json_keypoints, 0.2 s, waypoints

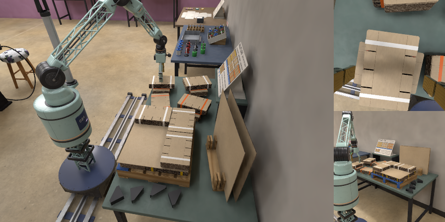R 595 626 149, 0 0 -100, 12 -99 0, 175. Base. Camera 940 -962 1055, -15 76 -63, 98 17 -3
{"arm": {"points": [595.2, 626.9, 268.8, 582.9, 722.8, 148.4, 607.1, 529.7, 149.2]}, "base": [0.0, 0.0, 0.000]}

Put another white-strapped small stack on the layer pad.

{"arm": {"points": [594.7, 629.3, 269.0, 582.6, 726.2, 149.3, 606.6, 533.1, 148.8]}, "base": [0.0, -0.2, 0.000]}
